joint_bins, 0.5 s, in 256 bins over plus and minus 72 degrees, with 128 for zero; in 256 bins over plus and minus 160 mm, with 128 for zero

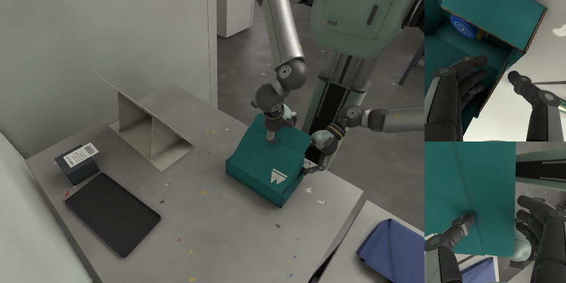R joints 104 -9 -134 61 -69 63 -27, 492 2 1006, -52 0 -85, -85 0 52, 65, tips 0 -42 145, 23 40 147, 0 40 147, -23 40 147. L joints 71 46 -127 124 29 -60 18, 507 109 914, 76 -24 -61, -6 90 -42, 32, tips 0 29 145, 23 -20 146, 0 -21 147, -23 -23 145. Torso joints 816. Base. Camera 1100 263 1583, -50 -49 -71, -68 73 -3

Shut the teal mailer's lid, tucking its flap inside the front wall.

128 127 127 128 128 129 128 135 128 127 128 128 128 128 128 128 128 128 128 128 123 134 131 136 139 125 113 53 128 125 128 128 128 128 128 128 128 128 129 129 127 128 128 128
